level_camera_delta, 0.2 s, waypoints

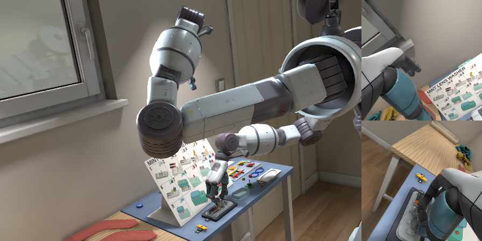R 67 694 1299, -2 100 -2, -69 -3 -72, 2, tips 24 41 133, 27 74 136, 9 54 93. L -33 180 1259, 0 100 0, 73 0 -68, 119, tips 22 14 152, 30 -130 154, 6 -130 154. Base. Camera 740, -3 24 97, 99 14 0

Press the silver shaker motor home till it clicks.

R500500500500500500498t500502500i500498500m499500500 B500500500
